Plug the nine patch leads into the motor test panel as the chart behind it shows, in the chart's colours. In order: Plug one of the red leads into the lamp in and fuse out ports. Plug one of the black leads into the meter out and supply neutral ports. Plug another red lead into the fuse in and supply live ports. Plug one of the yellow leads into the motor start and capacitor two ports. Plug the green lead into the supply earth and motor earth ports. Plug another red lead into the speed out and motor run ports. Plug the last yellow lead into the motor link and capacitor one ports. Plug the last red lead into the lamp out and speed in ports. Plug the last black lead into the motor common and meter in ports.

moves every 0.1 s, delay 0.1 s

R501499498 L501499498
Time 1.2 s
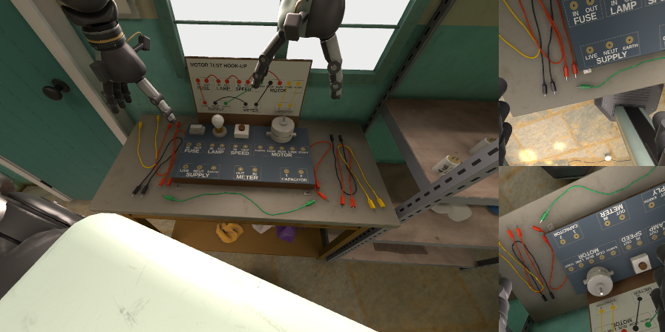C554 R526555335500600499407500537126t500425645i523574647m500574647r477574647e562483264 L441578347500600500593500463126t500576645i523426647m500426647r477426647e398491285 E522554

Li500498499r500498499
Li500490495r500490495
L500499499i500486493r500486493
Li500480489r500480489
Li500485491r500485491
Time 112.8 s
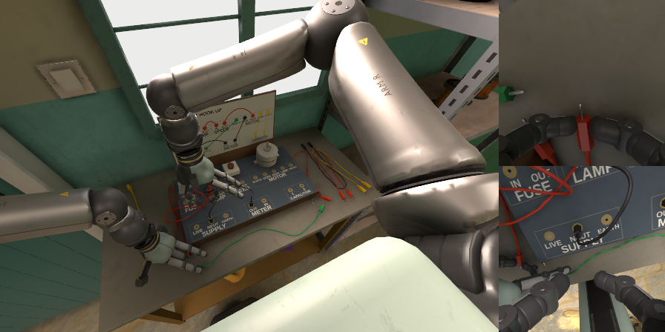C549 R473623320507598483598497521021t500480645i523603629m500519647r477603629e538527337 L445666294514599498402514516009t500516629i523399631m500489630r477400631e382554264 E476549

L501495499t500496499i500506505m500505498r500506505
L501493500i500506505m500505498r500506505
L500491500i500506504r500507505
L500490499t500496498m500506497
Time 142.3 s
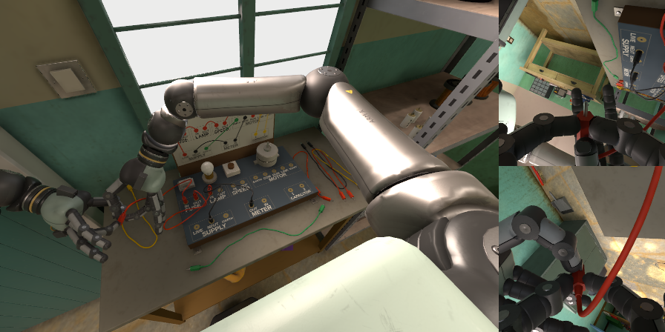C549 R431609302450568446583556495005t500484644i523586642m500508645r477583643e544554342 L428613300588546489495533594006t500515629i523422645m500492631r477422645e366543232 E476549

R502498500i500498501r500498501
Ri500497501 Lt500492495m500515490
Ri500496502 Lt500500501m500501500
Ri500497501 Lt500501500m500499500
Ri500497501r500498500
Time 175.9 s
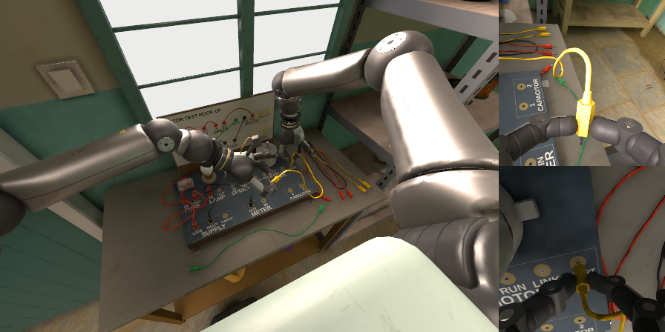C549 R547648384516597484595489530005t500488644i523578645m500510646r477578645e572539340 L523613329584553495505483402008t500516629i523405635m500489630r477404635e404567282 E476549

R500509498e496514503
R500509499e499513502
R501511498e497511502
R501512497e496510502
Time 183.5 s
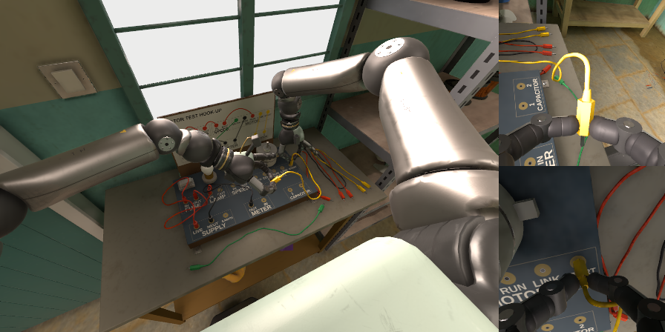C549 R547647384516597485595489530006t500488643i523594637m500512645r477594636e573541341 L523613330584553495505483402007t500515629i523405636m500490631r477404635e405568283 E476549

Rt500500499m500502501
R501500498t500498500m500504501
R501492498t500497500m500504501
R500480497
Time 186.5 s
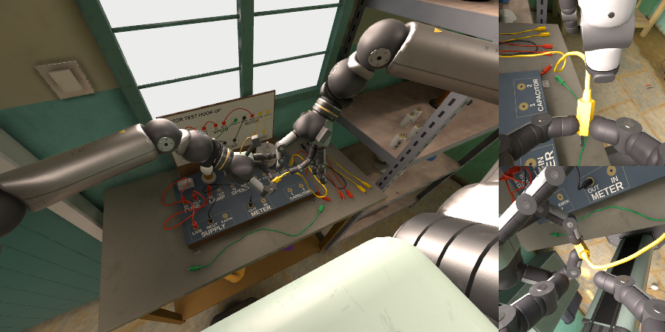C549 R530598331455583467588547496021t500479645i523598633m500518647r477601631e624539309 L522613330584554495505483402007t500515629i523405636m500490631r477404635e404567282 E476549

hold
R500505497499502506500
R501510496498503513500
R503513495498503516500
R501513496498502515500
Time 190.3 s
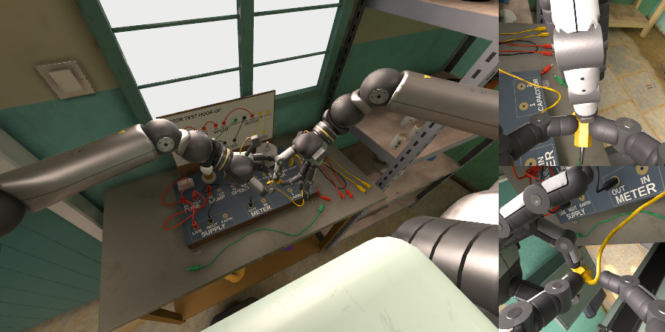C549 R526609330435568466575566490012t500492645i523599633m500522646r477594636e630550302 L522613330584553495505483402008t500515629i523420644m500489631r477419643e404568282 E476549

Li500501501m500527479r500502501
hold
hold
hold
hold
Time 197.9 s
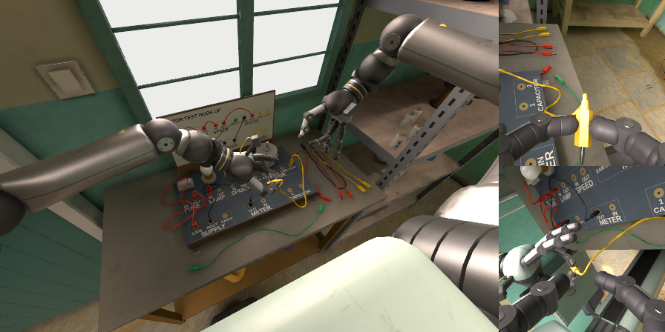C549 R547595355435569466575566490021t500480644i523598633m500519646r477603629e624542309 L522613330584553495505483402007t500515630i523422645m500490631r477422645e404567282 E476549

R492499500500498500500 L493499499500498500500 B500500492
R489499501501498500500 L490499499500498500500 B500499490
R486499502501497500500 L489499499500498500500 B499499487
R485499502500497500500 L488499499500497500500 B499500485
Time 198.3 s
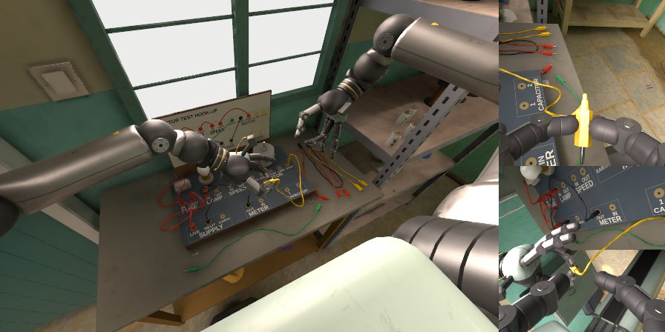C549 R544595356436569465575566492021t500480644i523598633m500519646r477603629e622541311 L519613330584553497507483402007t500515630i523422645m500490631r477422645e402568280 E476549

R483498502500497500500 L486499499500496500500 B499500483
R481498502500497500500 L483499499500496500500 B500499482
R478499503500496500500 L482499499500496500500 B500499480
R478500503500496500500 L483500499500496500500 B499499479
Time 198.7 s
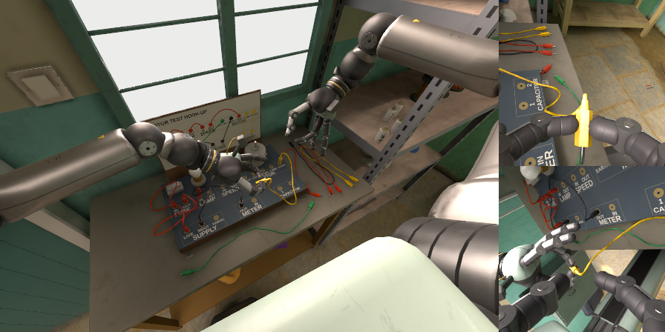C549 R536595358438569462575565496021t500480644i523598633m500519646r477603629e617538316 L513613330584554501512483402007t500515630i523422645m500490631r477422645e397569277 E476549

R476499503501496500500 L481500498500496500500 B499499477
R476498501501496500500 L481499497500496500500 B499499477
R476498501500495500500 L481498497500496500500 B500499477
R475499501500495500500 L479499498500495500500 B499499476
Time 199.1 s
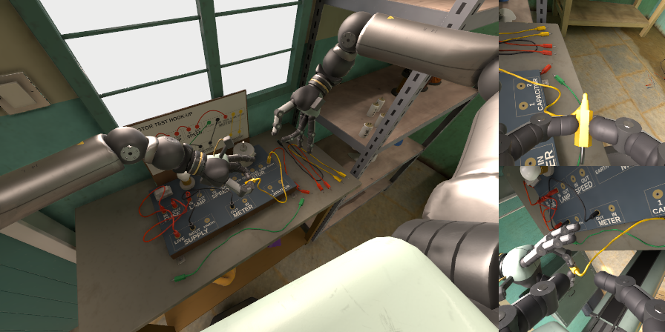C549 R527595359441569458576565501021t500480644i523598633m500519646r477603629e610535322 L506613330584554506518482403007t500515630i523422645m500490631r477422645e391569271 E476549

R475499501500496500500 L480499498500495499500e486499486 B499500476
R476499500500496500500 L481499497501496500500 B499500477
R477498499501496500500 L482499495501496500500 B500499479
R477499499501496500500 L482499496500496500500 B500499479
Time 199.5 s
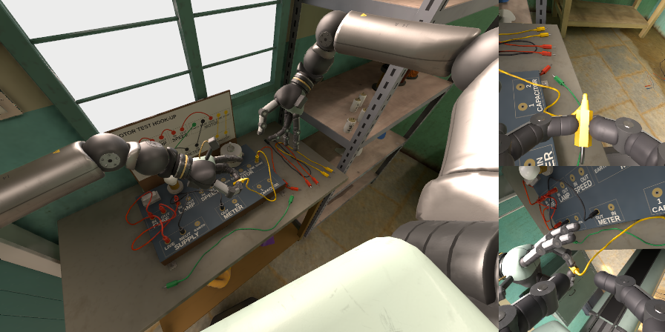C549 R516595360444569454576565506021t500480644i523598633m500519646r477603629e601533328 L497613330584553512525483405007t500515630i523422645m500490631r477422645e385569265 E476549

R480499500500496500500 L484500497500496500500 B499499480
R482499500500497500500 L485499497500496500500 B499499482
R483499498500497500500 L487499496500497500500 B499499484
R485499497500497501500 L489499496500497500500 B500500486
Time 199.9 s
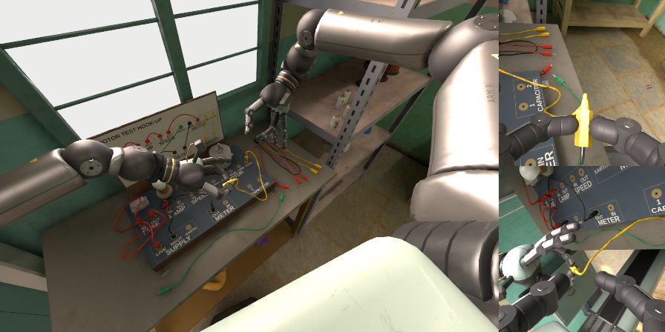C549 R507595360447569450575565511021t500480644i523598633m500519646r477603629e592531332 L490613329583553518531483407007t500515630i523422645m500490631r477422645e379570258 E476549

R487499498 L489499497 B500500488
R490499499500499500500 L491499497500498500500 B500500490
R492499498 L494499498 B500500492
R495499498500499500500 L497499497 B500500495
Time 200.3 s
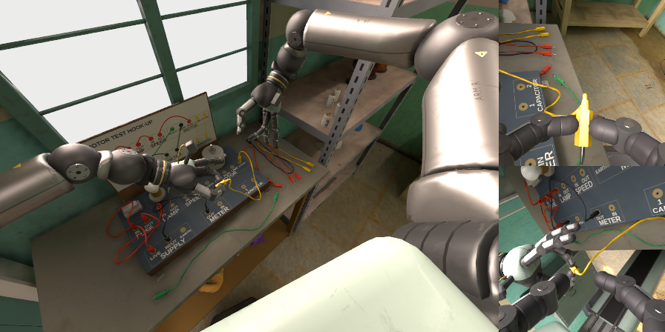C549 R502595360448568449574566513021t500480644i523598633m500519646r477603629e588531334 L486613328582553520534483408007t500515630i523422645m500490631r477422645e377570255 E476549

R498499498 L499499498
hold
hold
hold
E514500
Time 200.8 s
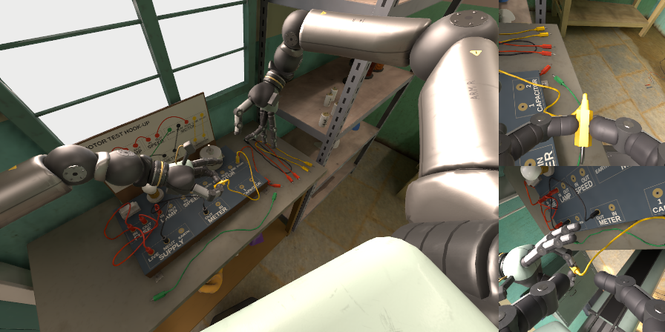C549 R501595360448568448574566513021t500480644i523598633m500519646r477603629e586531334 L485613328582554521535483408007t500515630i523422645m500490631r477422645e377570254 E476549

E540501
E568503
E583504
E575503
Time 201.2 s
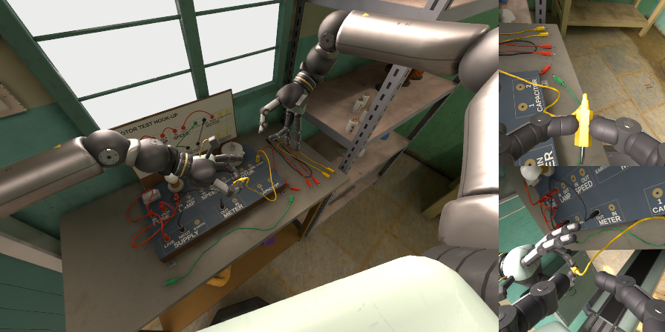C550 R524595359440568458575566500021t500480644i523598633m500519646r477603629e604531318 L503613330584554506518483403007t500515630i523422645m500490631r477422645e384570277 E486549

E550502
hold
hold
hold
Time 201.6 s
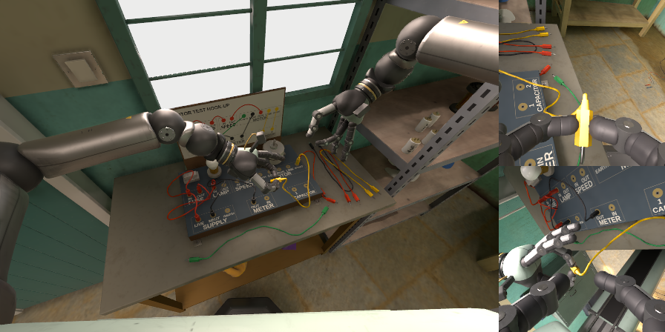C550 R552595352432568472573566483021t500480644i523598633m500519646r477603629e621531295 L525613328583554487496483402007t500515630i523422645m500490631r477422645e397569302 E499550

hold
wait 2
R504499500 L502501504505502506500
R509499502 L505502509509503512500
R511499503 L507505513510504515500
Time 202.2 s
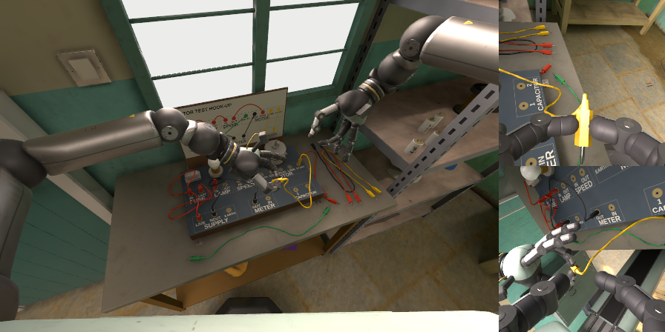C550 R554595352432568473573566483021t500480644i523598633m500519646r477603629e621530294 L527613330580559488495487401007t500515630i523422645m500490631r477422645e402565306 E499550

R510499502 L508508514510505516500
L508511515510505516500
L509514516509506516500
R499499498 L508520515509506516500
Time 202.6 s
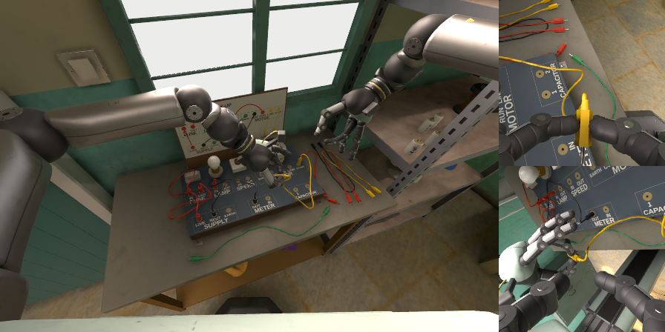C550 R557595353432568473573566483021t500480644i523598633m500519646r477603629e620529294 L529617335566575492490498401007t500515630i523422645m500490631r477422645e412558312 E499550

L508523515509506516500e545482513
L507527513508506516500e545485511
L506529511508507516500
L505529508507507516500
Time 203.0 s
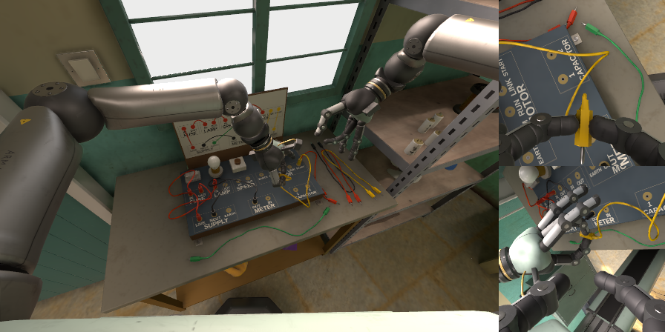C550 R557595353432568473573566483021t500480644i523598633m500519646r477603629e620529294 L533629343543590497478507403007t500515630i523422645m500490631r477422645e435550318 E499550

L504528506507507516500
L503527505507507516500
L503526503506508516500
L502523501505508517500
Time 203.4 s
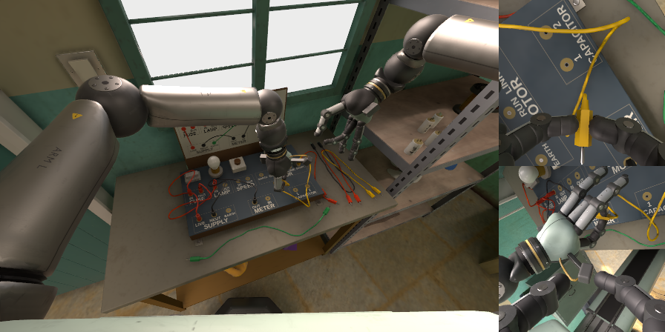C550 R557595353432568473573566483021t500480644i523598633m500519646r477603629e620529294 L534641346523597502467510406007t500515630i523422645m500490631r477422645e450549318 E499550

L502521500504507516500
L501519500503504509500e533505492
L499519499
L497516500
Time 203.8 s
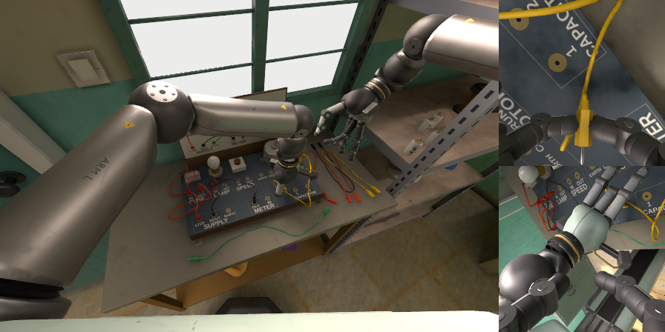C550 R557595353432568473573566483021t500480644i523598633m500519646r477603629e619529295 L535650346503600506456507410007t500515630i523422645m500490631r477422645e468550315 E499550

L498511499t500481487i500501500m500527479
hold
L500503498
hold
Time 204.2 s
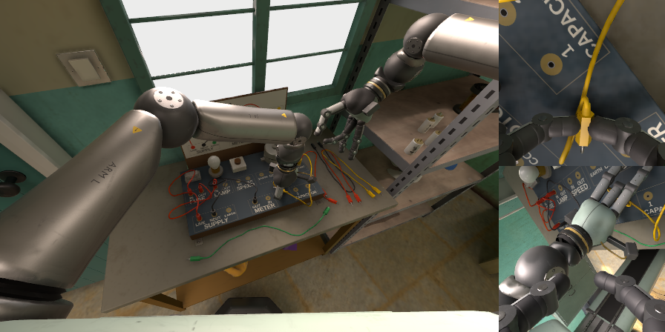C550 R557594353432568473573566483021t500480644i523598633m500519646r477603629e620529295 L535654347504600507456507410005t500514629i523422645m500491630r477421645e470553316 E499550

hold
Lt500482488i500501500m500525481
Lt500487492i500496498m500518487r500495498
Lt500498498i500485492m500503496r500490495
Lt500506501i500479487m500491500r500480487
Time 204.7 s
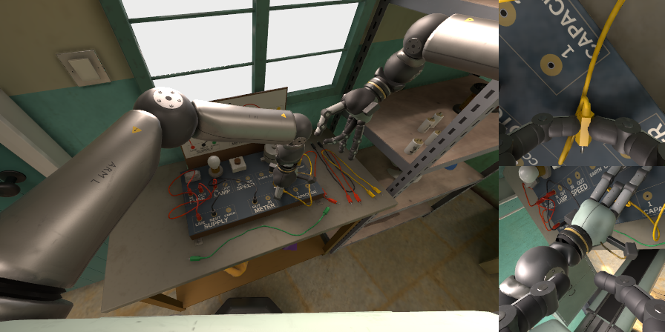C550 R557594353432568473573566483021t500480644i523598633m500519646r477603629e620529295 L535655347504600507456508410005t500514629i523420644m500491630r477419644e469553316 E499550

Lt500507501i500486491m500489501r500482488
Lt500507501i500489491m500488502
Lt500504500m500491502r500493494
Lt500501499i500495496m500494501
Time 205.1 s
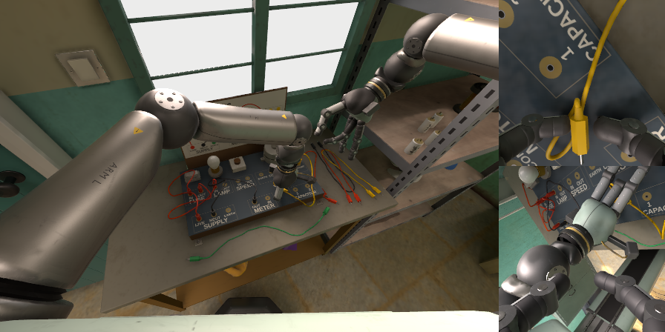C550 R557594353432568472573566483021t500480644i523598633m500519646r477603629e620529294 L535655346503600506456507410022t500520630i523401632m500481630r477400631e469553315 E499550

hold
hold
Lm500500501
Lm500501500
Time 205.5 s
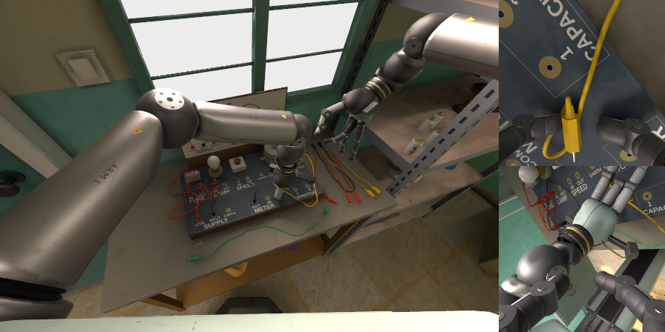C550 R557594353432568473573566483021t500480644i523598633m500519646r477603629e620529295 L535655347503600506456507410026t500521629i523397629m500477631r477398629e470553315 E499550

Lm500502500
Lm500502500
L499499499m500502500
L498498501500498500500m500502500
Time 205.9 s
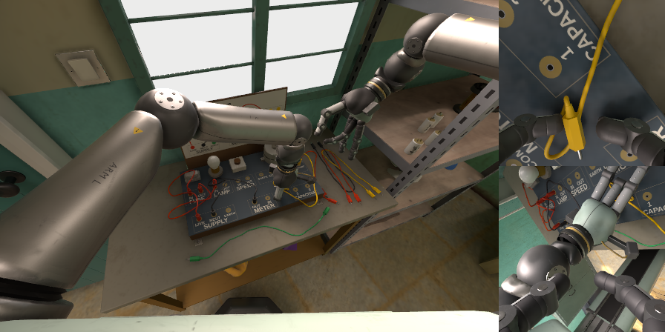C550 R557594353432568473573566483021t500480644i523598633m500519646r477603629e620529295 L535655346503600506456507410024t500521629i523397629m500479631r477397629e469553315 E499550

L496496502500494500500m500502500
L495496503500493500500m500502500
L494498504500493500500
L496499502500495500500
